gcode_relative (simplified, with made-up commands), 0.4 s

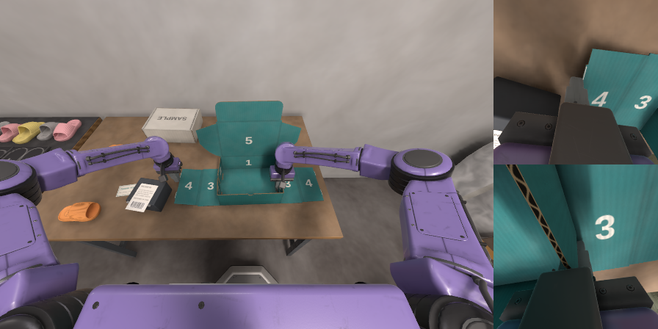R 492 -144 16, -11 0 -99, 1 -100 0, 7. L 531 323 31, 1 -2 -100, 4 -100 2, 0. Base. Head 0 53. Camera 120 2 673, 61 0 -79, 0 -100 0

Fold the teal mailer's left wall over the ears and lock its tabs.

T1 G91 G1 X0.0 Y0.0 Z0.0 A0.0 B0.0 C0.0 S4.6
T2 G91 G1 X0.9 Y-18.4 Z32.2 A-11.3 B-0.7 C-0.3 S0.0
